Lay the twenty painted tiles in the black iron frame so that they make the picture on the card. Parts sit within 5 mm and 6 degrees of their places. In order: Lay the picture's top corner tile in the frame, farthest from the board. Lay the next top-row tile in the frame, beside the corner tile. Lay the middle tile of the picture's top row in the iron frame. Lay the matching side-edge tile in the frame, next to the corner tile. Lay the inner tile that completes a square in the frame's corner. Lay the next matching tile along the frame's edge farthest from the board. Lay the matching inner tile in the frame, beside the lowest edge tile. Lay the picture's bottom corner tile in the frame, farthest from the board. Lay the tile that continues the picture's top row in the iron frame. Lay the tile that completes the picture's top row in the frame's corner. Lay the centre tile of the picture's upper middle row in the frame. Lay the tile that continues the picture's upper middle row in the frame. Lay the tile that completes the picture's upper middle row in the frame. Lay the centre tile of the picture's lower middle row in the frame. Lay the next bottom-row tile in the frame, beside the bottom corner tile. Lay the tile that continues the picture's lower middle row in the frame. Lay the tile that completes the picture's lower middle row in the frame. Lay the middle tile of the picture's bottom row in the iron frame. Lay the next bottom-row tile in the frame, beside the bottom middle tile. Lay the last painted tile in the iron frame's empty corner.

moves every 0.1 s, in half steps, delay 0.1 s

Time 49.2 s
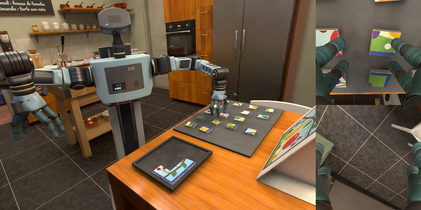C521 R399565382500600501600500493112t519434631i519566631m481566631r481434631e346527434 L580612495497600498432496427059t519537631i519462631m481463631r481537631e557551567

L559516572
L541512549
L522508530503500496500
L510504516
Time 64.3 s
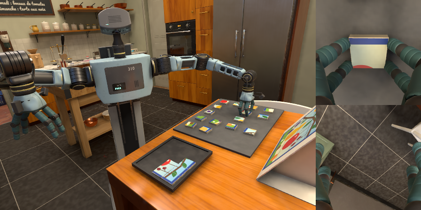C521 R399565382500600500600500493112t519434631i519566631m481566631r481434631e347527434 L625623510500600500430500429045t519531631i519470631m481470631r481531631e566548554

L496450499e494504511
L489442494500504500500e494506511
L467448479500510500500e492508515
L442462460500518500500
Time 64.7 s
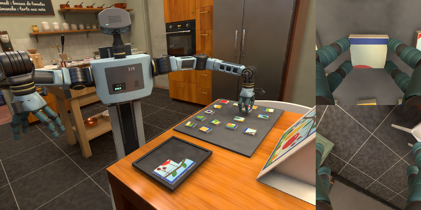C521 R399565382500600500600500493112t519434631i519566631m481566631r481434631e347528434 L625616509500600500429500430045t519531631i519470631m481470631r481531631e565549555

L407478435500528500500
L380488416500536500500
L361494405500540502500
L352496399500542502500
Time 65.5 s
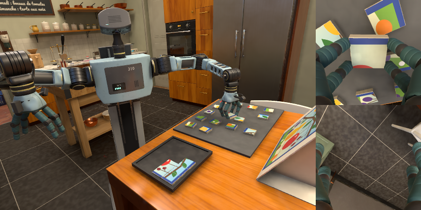C521 R399565381500600500600500493112t519434631i519566631m481566631r481434631e347527434 L588612482501600501408501461045t519531631i519470631m481470631r481531631e565548556

L348498399499544504500
L348500399499544504500
L348500399498546502500
L348500399498546502500
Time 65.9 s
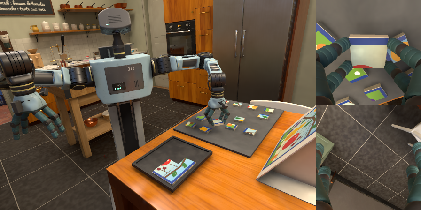C521 R399565381500600500600500493112t519434631i519566631m481566631r481434631e347527434 L565612465501600501401501485045t519531631i519470631m481470631r481531631e570545543

L348500397498546502500e508468347
L348500399499544504500e492466335
L348500397499544504500
L348500399499544504500
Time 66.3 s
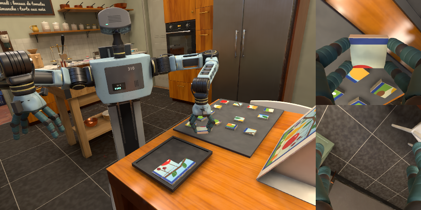C521 R399565381500600500600500493112t519434631i519566631m481566631r481434631e346527435 L542612449501600501400501509045t519531631i519470631m481470631r481531631e573540520

L348498399498544502500
L346500398498544502500
L346500397498546502500
L346500397498546502500e395504356
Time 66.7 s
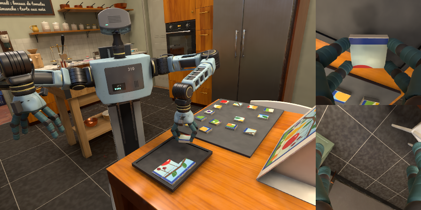C521 R399565381500600500600500493112t519434631i519566631m481566631r481434631e346528435 L519612432501600501405501533045t519531631i519470631m481470631r481531631e565537494

L346500398497546504500e383510368
L350500401497544504500e377510385
L364508413497544504500
L386514427498544502500
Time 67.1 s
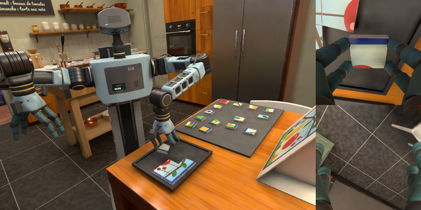C521 R398565381500600500600500493112t519434631i519566631m481566631r481434631e346528435 L496612416501600501416500555045t519531631i519470631m481470631r481531631e548538472

L417516448498536502500
L443514465498528502500
L469508481
hold
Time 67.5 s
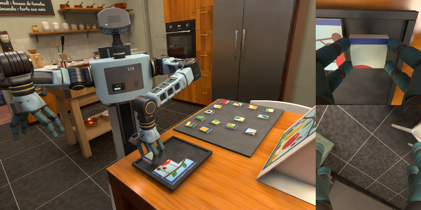C521 R398565381500600500600500493112t519434631i519566631m481566631r481434631e346528435 L483615407501600501428500569045t519531631i519470631m481470631r481531631e534541462

L494500499498504502500
hold
hold
hold
hold
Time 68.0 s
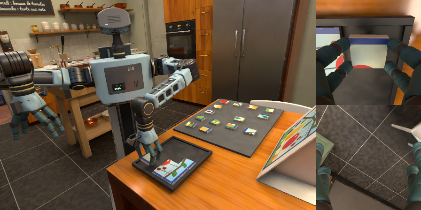C521 R398565381500600501600500493112t519434631i519566631m481566631r481434631e346528435 L482615406500600500430500571045t519531631i519470631m481470631r481531631e532542461

hold
L504498503
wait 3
L502514502
L502530500
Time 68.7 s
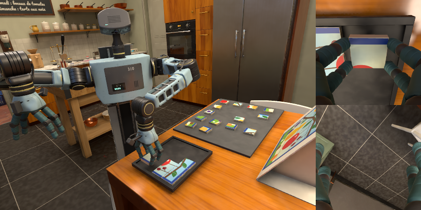C521 R398565381500600501600500493112t519434631i519566631m481566631r481434631e346528435 L482615406500600500430500571045t519531631i519470631m481470631r481531631e532542461

L502538500
L502536500
L500526500
L500516500498500500500t500495499i500509498m500509498r500491498
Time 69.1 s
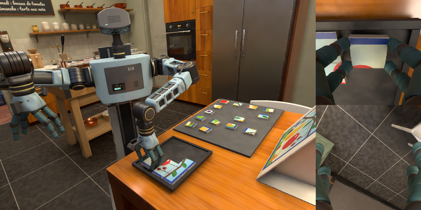C521 R398565381500600501600500493112t519434631i519566631m481566631r481434631e346528435 L482620406500600501430500571045t519531631i519470631m481470631r481531631e531545461

L500506502496500497500t500498500i500503500m500503500r500497500
L499498504495500495500t500501500i500499500m500499500r500501500
L499490506486500488500t500503500i500497500m500497500r500503500
L499486504479500482500t500504500i500497500m500497500r500504500
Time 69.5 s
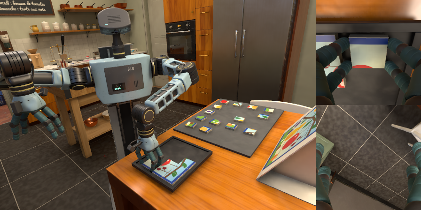C521 R398565381500600501600500493112t519434631i519566631m481566631r481434631e346528435 L482622405502600499430502571048t519532631i519468631m481468631r481532631e531545461

L507488493480500483500
L515492482i500497500m500497500
L520496477i500498500m500498500
L520498479
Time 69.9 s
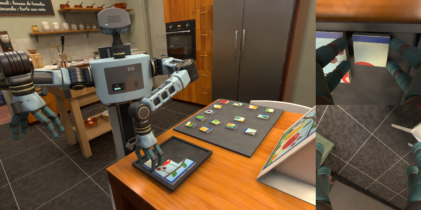C521 R398565381500600500600500493112t519434631i519566631m481566631r481434631e346528435 L483620404510599490430514570054t519535631i519466631m481466631r481535631e530542460

hold
L507498495
hold
hold
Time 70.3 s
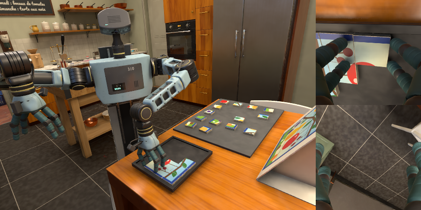C521 R398565381500600501600500493112t519434631i519566631m481566631r481434631e346528435 L485620401510599490431515571055t519536631i519465631m481465631r481536631e530543460

hold
L501484506t500502500i500498500m500498500r500501500
L498470510r500502500
L500458514498498500500i500498500m500498500
L505456519500494502500r500501500
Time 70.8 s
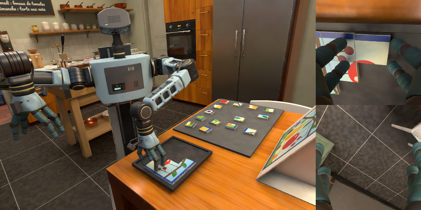C521 R398565381500600501600500493112t519434631i519566631m481566631r481434631e346528435 L485618402510599489431515570057t519537631i519464631m481464631r481537631e530541461

L527464533500484502500i500499500m500499500
L553478551499470504500
L585490576497452506500
L608496598497438508500
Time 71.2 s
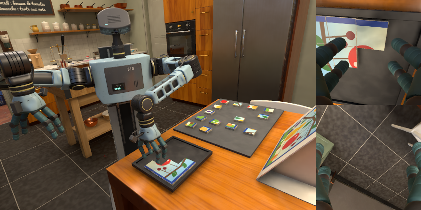C521 R398565381500600501600500493112t519434631i519566631m481566631r481434631e346528435 L488613406510599489426515565058t519537631i519463631m481463631r481537631e536538463

L623498615496430510500
L628498624496426510500e615486616
L627500630498424510500e607490630
L625500631498422510500
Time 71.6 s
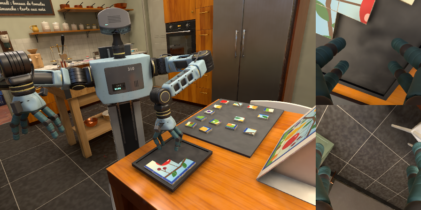C521 R399565381500600501600500493112t519434631i519566631m481566631r481434631e346528435 L506612422509599489407512535058t519537631i519463631m481463631r481537631e554535478

L623500633500422510500
L623500633501422508500
L622502635501422508500
L620502637499422506500
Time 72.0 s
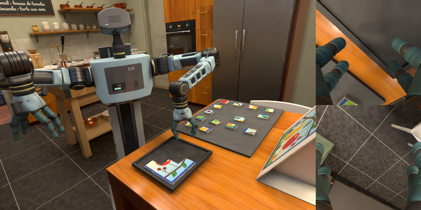C521 R398565381500600501600500493112t519434631i519566631m481566631r481434631e346528435 L525612442507599491400507494059t519538631i519463631m481463631r481537631e569536503

L618502638499422506500
L615500640501422506500
L613500640501422506500
L611502641501422506500e427562689
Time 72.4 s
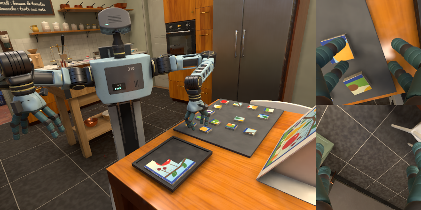C521 R399565381500600501600500493112t519434631i519566631m481566631r481434631e346528435 L544612463506600492411502454059t519538631i519463631m481463631r481537631e572543536

L611502643501422506500e408562668
L609502645501424506500e396558645
L606502647503424505500e396544621
L606502649503422505500e400532595
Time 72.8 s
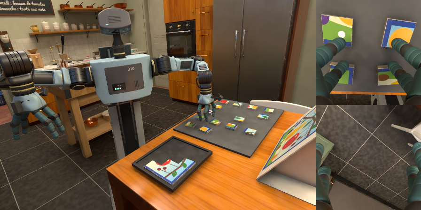C521 R399565382500600501600500493112t519434631i519566631m481566631r481434631e347528434 L561612485505600494438498422059t519538631i519463631m481463631r481537631e558553565

L604502650503422505500e407522578
L603500652503422505500e418516560
L601500654503422505500e430512546
L599500655504422503500e444510532
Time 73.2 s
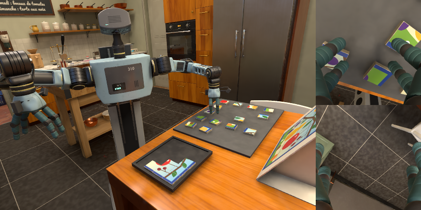C521 R399565381500600501600500493112t519434631i519566631m481566631r481434631e347528434 L578612507503600496475497403059t519538631i519463631m481463631r481537631e543558579

L597500655504422503500e458506524
L594500657504422503500e471502516
L592500658504422503500e485500508
L589502656504422503500e498498502
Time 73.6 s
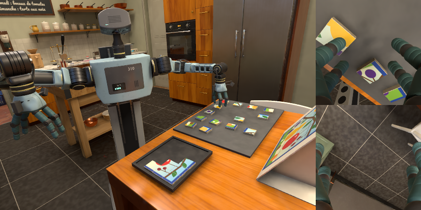C521 R399565381500600501600500493112t519434631i519566631m481566631r481434631e347528434 L593612531502600497517497401059t519538631i519463631m481463631r481537631e535559583

L577508640504422503500e507498497
L562514617504426501500e513500494
L545516586504438501500e513502492
L531514560504452501500e511500494
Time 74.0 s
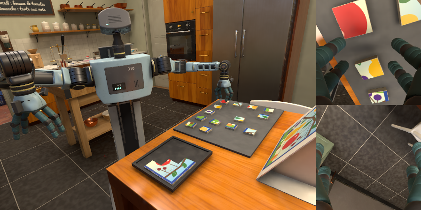C521 R399565382500600500600500493112t519434631i519566631m481566631r481434631e347527434 L606613553500600499556499417059t519538631i519463631m481463631r481537631e535559583

L517508535e507502495
hold
L503500509502494498500
hold
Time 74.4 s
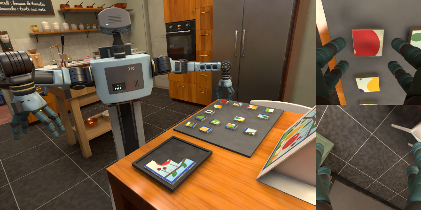C521 R399565382500600500600500493112t519434631i519566631m481566631r481434631e347527434 L610615561499600500571500430059t519538631i519463631m481463631r481537631e537560582

hold
hold
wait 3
L496498499
hold
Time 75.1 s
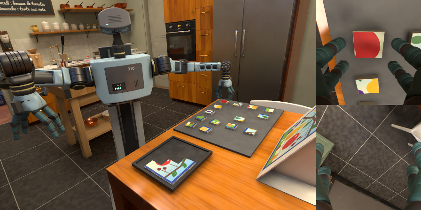C521 R399565382500600500600500493112t519434631i519566631m481566631r481434631e347527434 L610615561500600500572500431059t519538631i519463631m481463631r481537631e537560582

hold
hold
hold
L498520500
L498538500i500501500m500501500r500499500
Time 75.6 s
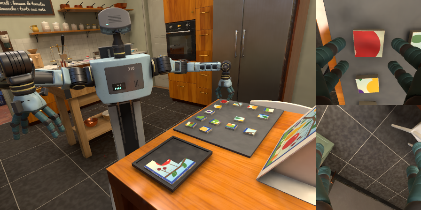C521 R399565382500600500600500493112t519434631i519566631m481566631r481434631e347527434 L610615561500600500572500431059t519538631i519463631m481463631r481537631e537560582

L498546498t500496500i500506500m500506500r500494500
L498540500t500495500i500505500m500505500r500495500
L498526500t500495500i500505500m500505500r500495500
L498514502t500495500i500504500m500504500r500495500
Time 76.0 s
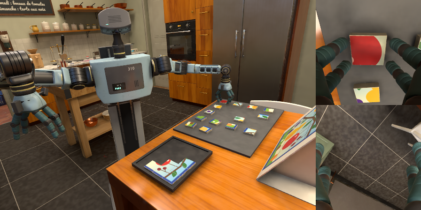C521 R399565382500600500600500493112t519434631i519566631m481566631r481434631e347527434 L610622561500600501572501431051t519534631i519467631m481467631r481533631e537561582

Lt500498500i500504500m500504500
Lt500495500i500509499m500509499r500492499
Lt500492499i500513498m500513498r500487498
Li500513497m500513497r500487497
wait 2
L500486500
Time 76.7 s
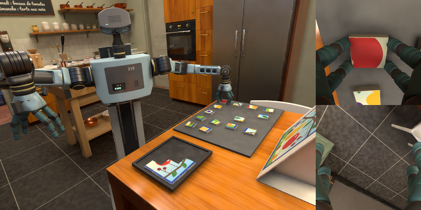C521 R399565382500600500600500493112t519434631i519566631m481566631r481434631e347527434 L610623561500600500572500431045t519531631i519470631m481470631r481531631e537561582

L498470500m500512498e498498502
L496452497498502500500e497494504
L491442491498508500500e495490505
L479450468500520500500e495492505
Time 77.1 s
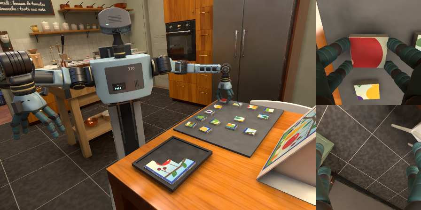C521 R399565382500600500600500493112t519434631i519566631m481566631r481434631e347527434 L610618560500600500572500430045t519531631i519470631m481470631r481531631e536561582

L465462440500532500500
L446478404500550500500
L429488375500566502500e500494502
L415496357500576502500e507498497
